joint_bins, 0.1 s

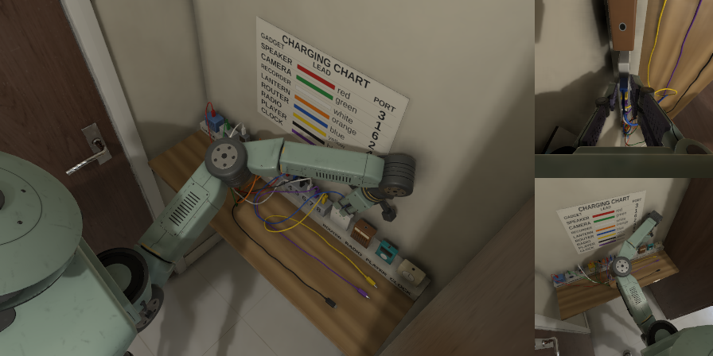R joints -14 113 91 74 84 113 33, 779 -145 127, 6 40 -91, -100 0 -6, 21. Torso joints 611. Base. Camera 232 -410 960, 43 44 -79, 73 -69 1

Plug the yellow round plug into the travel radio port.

125 130 121 131 123 127 126 45 128 128 128 128
